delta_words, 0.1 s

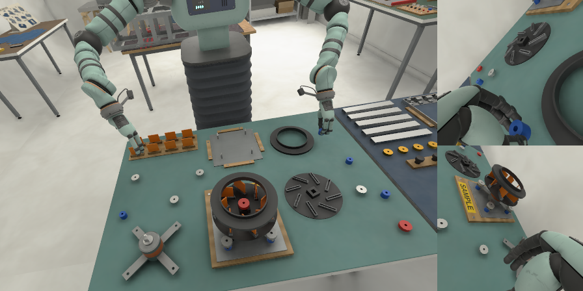R -311 467 535, 0 100 0, 61 0 -79, 40, tips 13 13 104, 18 65 105, 4 66 105. L 342 590 692, 0 100 0, -13 0 99, 14, tips 12 -27 105, 21 -54 106, 6 -52 105. Base. Camera 644, -7 67 74, 99 10 0

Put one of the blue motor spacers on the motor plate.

R left 1 open 1t500500500i500500500m500500500 L left 60 up 11 near 11 tipaway 0 close 13t502484495i498510497m499507497 B500500500
